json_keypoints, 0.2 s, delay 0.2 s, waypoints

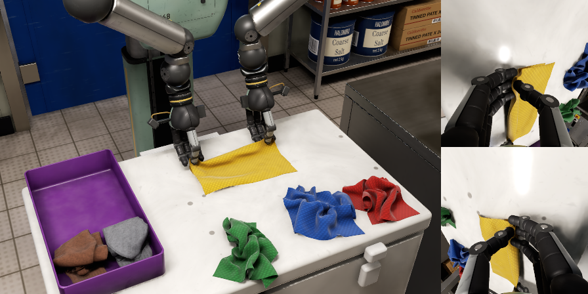R 429 -105 883, 40 0 -92, -92 0 -40, 0, tips 0 -9 144, 23 -1 144, 0 8 146, -23 -2 144. L 435 114 882, 41 1 -91, 91 -2 41, 0, tips 0 7 143, 23 -5 145, 0 -10 147, -23 -4 145. Base. Camera 1491 -527 1780, -72 34 -60, 43 90 0
{"right": {"points": [381.1, -105.1, 993.1, 437.9, -105.3, 886.9, 419.6, -105.3, 879.0], "thumb": [0.0, -9.1, 143.6], "index": [23.0, -1.0, 144.5], "middle": [0.0, 8.5, 146.3], "ring": [-23.0, -2.3, 144.5]}, "left": {"points": [385.7, 112.9, 991.3, 444.3, 113.4, 886.1, 426.1, 113.7, 877.9], "thumb": [0.0, 6.9, 142.6], "index": [23.0, -4.8, 145.0], "middle": [0.0, -10.4, 146.6], "ring": [-23.0, -4.2, 145.0]}, "base": [0.0, 0.0, 0.000]}

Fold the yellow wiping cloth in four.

{"right": {"points": [382.7, -105.0, 994.1, 442.0, -105.1, 888.8, 415.7, -105.2, 877.8], "thumb": [0.0, -17.1, 144.6], "index": [23.0, 15.0, 146.5], "middle": [0.0, 16.5, 146.3], "ring": [-23.0, 14.7, 146.5]}, "left": {"points": [386.4, 112.9, 992.3, 447.5, 113.6, 888.0, 421.2, 114.0, 876.5], "thumb": [0.0, 16.9, 144.6], "index": [23.0, -16.8, 147.0], "middle": [0.0, -16.4, 146.6], "ring": [-23.0, -16.2, 147.0]}, "base": [-0.1, 0.0, 0.000]}
